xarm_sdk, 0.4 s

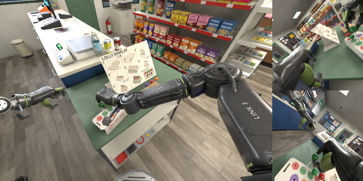R 434 189 935, 25 38 -89, 50 74 45, 10, tips 16 29 124, 16 63 125, 7 45 62, -10 43 56, -22 42 51. L 458 417 927, 33 -17 -93, -83 42 -37, 28, tips 16 -17 107, 16 -77 108, 6 -44 74, -10 -41 66, -22 -39 59. Base. Camera 103 5 1383, 69 2 -72, 2 -100 0
right.set_servo_cartesian([433.6, 189.4, 934.9, 153.0, -0.4, 146.3])
right.set_gripper_position(86)
right.move_thumb(16.0, 29.5, 123.8)
right.move_index(15.8, 63.3, 124.9)
right.move_middle(6.8, 45.2, 62.4)
right.move_ring(-9.9, 42.6, 55.9)
right.move_little(-21.9, 42.0, 50.8)
left.set_servo_cartesian([457.6, 417.1, 926.6, -158.1, -0.2, -116.7])
left.set_gripper_position(249)
left.move_thumb(15.7, -17.0, 106.8)
left.move_index(16.0, -76.7, 107.9)
left.move_middle(6.2, -43.5, 74.4)
left.move_ring(-9.9, -40.6, 66.1)
left.move_little(-21.8, -39.3, 59.1)
base.move(0.0, 0.0, 0.0)

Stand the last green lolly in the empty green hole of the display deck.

right.set_servo_cartesian([439.0, 190.9, 932.7, 153.0, -0.4, 146.3])
right.set_gripper_position(0)
right.move_thumb(16.0, 40.5, 120.8)
right.move_index(16.7, 53.9, 122.3)
right.move_middle(6.8, 45.3, 62.4)
right.move_ring(-10.0, 42.8, 55.8)
right.move_little(-21.5, 42.1, 50.7)
left.set_servo_cartesian([457.4, 417.2, 926.9, -158.1, -0.1, -116.7])
left.set_gripper_position(250)
left.move_thumb(15.1, -17.4, 106.8)
left.move_index(16.3, -76.2, 107.4)
left.move_middle(6.2, -43.5, 74.5)
left.move_ring(-10.0, -41.1, 65.5)
left.move_little(-21.6, -39.5, 59.3)
